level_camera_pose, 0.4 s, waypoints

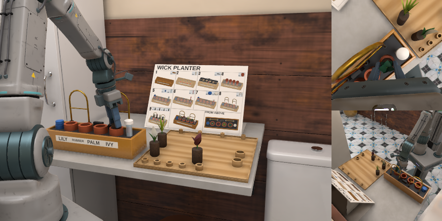R -184 317 1054, 15 98 9, 55 -1 -83, 36. Camera 427, -1 25 97, 100 2 0
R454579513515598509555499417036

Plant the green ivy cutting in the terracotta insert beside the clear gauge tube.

R454580513515598509555499417026
